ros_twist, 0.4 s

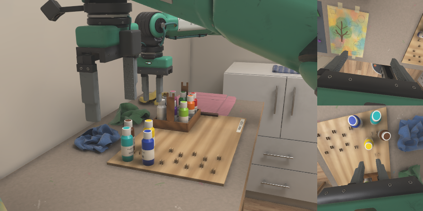R 611 8 990, 0 -1 -100, 100 0 0, 30. L 509 409 1099, 0 0 -100, 0 -100 0, 110. Base. Camera 264 827 1242, 35 -89 -30, -93 -37 -1

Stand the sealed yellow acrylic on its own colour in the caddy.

right_twist: {linear: {x: 0.001, y: 0.065, z: -0.082}, angular: {x: -0.01, y: 0.00, z: 0.00}}
right_gripper: {position: 0.030}
left_twist: {linear: {x: 0.000, y: -0.001, z: 0.000}, angular: {x: 0.00, y: 0.00, z: 0.00}}
left_gripper: {position: 0.110}
cmd_vel: {linear: {x: 0.000, y: 0.000}, angular: {z: 0.000}}
